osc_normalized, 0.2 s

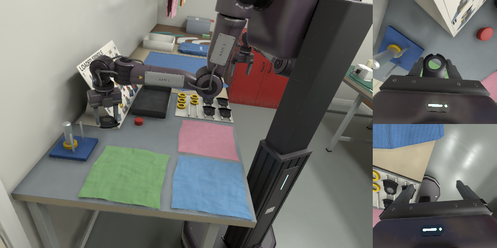R 494 -213 148, 0 0 -100, 0 -100 0, 110. L 243 588 101, 0 0 -100, 10 -100 0, 57. Base. Camera -538 678 606, 73 -41 -55, -42 -90 12

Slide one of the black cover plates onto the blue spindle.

[0.000, 0.000, 0.000, 0.000, 0.000, 0.000, -1.00, -0.042, 0.093, 0.028, -0.002, 0.001, 0.226, 0.14, 0.000, 0.000, 0.000]
